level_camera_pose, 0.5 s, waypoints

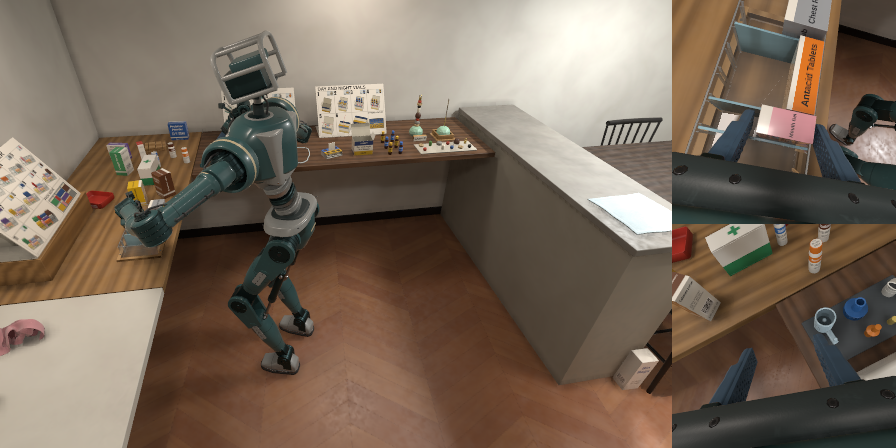R -550 781 1803, -64 76 7, 11 1 99, 65. L -713 901 1234, -11 80 60, 98 0 18, 66. Base. Camera 1776, 0 58 81, 100 -1 0
R362695701436576507511501599065 L322725558489580560598500518066 B500500500

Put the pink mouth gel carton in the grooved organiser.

L322721559489580559598500518066
